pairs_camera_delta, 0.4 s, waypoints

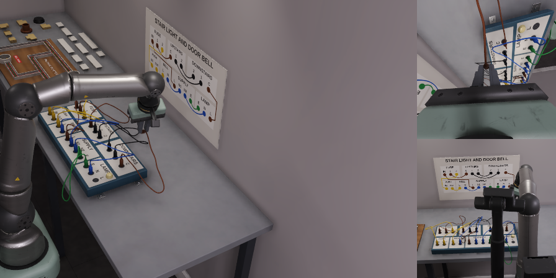R -216 -35 1666, -22 57 79, -90 19 -39, 12. Base. Camera 1168, 9 -80 -59

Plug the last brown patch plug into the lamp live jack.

position x=-90 y=-15 z=-3 rotation rx=-13.4 ry=-9.3 rz=-18.9 grip=-11 | base forward=+0 left=+0 turn_left=+0.0
